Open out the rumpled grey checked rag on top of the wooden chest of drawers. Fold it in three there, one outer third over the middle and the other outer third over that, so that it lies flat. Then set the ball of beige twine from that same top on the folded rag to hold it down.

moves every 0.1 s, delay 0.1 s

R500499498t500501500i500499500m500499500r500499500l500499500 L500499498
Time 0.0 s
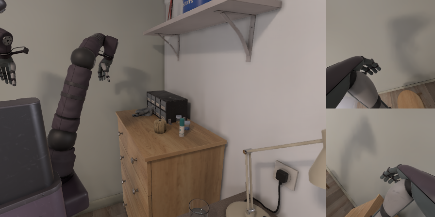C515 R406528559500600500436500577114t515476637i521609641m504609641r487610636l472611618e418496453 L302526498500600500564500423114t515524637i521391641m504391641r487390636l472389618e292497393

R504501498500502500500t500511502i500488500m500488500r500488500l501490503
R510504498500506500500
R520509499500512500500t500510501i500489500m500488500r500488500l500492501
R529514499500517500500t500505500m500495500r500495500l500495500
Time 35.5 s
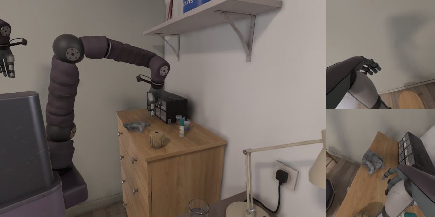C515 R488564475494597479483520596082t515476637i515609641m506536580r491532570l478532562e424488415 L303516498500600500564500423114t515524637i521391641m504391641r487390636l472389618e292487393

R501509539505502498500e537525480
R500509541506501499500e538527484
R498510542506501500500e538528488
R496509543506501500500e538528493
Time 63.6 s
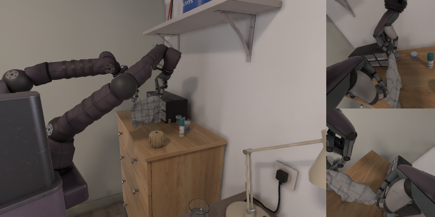C515 R498548514493600497458500591000t510535639i515547642m507537567r491536558l477535553e466521421 L464549500520598495447507416000t514467640i515454642m507463565r490464557l477465552e359517433

hold
hold
hold
hold
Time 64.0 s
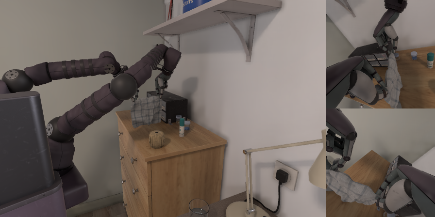C515 R498548514493600497458500591000t510535639i515547642m507537567r491536558l477535553e466521421 L464549500520598495447507416000t514467640i515454642m507463565r490464557l477465552e359517433

hold
hold
hold
hold
hold
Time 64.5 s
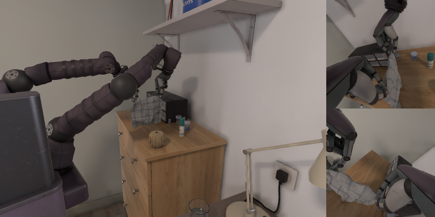C515 R498548514493600497458500591000t510535639i515547642m507537567r491536558l477535553e466521421 L464549500520598495447507416000t514467640i515454642m507463565r490464557l477465552e359517433

R501501490501500499500 L501501490499503500500
R504504479 L505504480498505501500
R508508464501500498500 L509508466496509502500
R508512460501499497500t506512498i502488495 L511512462495510503500
R501518477502495496500t506513497i503487494m500500499r500500499l500501499 L504518478496505504500e502505503
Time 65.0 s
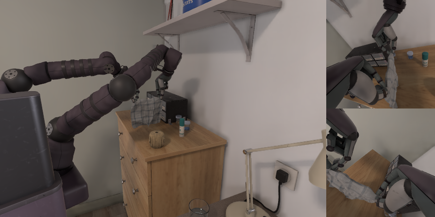C515 R499549509494600498458500591000t510535639i515547642m507537567r491536558l477535553e465521416 L466550495519598493443505418000t514467640i515454642m507463565r490464557l477465552e358517432

R492523502502492496500t506515496i503485493 L494523503498498504500e502510507
R484526526502489496500t506516495i503483492 L485527526500493503500
R479527539502488496500t505511497i501488494 L480528539501490503500
R478528543502488496500t505509497i501490495 L479528542501489502500
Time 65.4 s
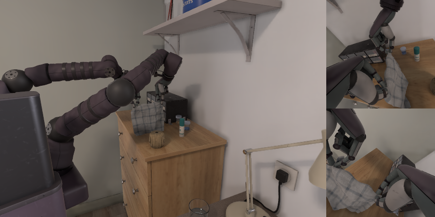C515 R499556506499600500453500588000t511535640i516547642m507537566r491536558l477536552e466524411 L466556492515598490442500419000t514467640i515454642m507463565r490464557l477465552e358518434

R478528543503488496500 L479530542501489502500
R479531541503488496500m500500501r500500501 L479532541501490501500
R479533540503488496500l500499501e514517525 L479533541501491501500
R479534540503488496500 L480534541501492500500
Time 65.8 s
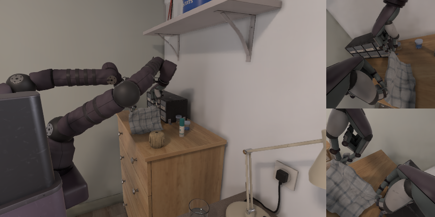C515 R493565519503600502441500581000t511535639i516548642m507537566r491536558l477536552e469527418 L460566505514599492451500413000t514467640i515454642m507463565r490464557l477465552e359522437

R479534540504489496500 L480534541501493499500
R479534541504489496500 L479535541502494498500
R479533540504490496500 L479534540502496498500
R480532539504490497500 L480532538503497498500
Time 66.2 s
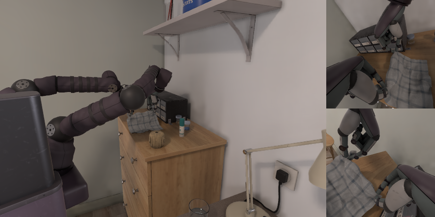C515 R487576532506600506432500573000t511535639i516548642m507537567r491536558l477535553e473532426 L454577518515599494459501409000t514467640i515454642m507463565r490464557l477465552e358529441

R482530534503491497500 L482530534502497498500
R488528524503492498500 L487528524501498499500
R493525513502494499500 L493526513499499501500e505523506
R498523503501496499500 L498523503498499502500e508521504
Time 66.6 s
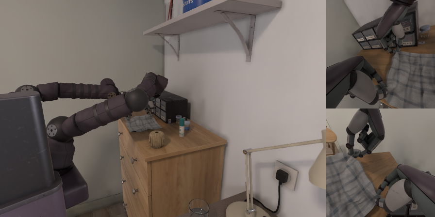C515 R482586544508599509424500566000t511535639i516548642m507537567r491536558l477535553e476536435 L449587530517598496462503408000t514467640i515454642m507463565r490464557l477465552e357535445

R500520497501497499500 L500521497498500503500
R500514496 L500514497498500502500
L499507497499500501500
R499502498500499500500 L499502498
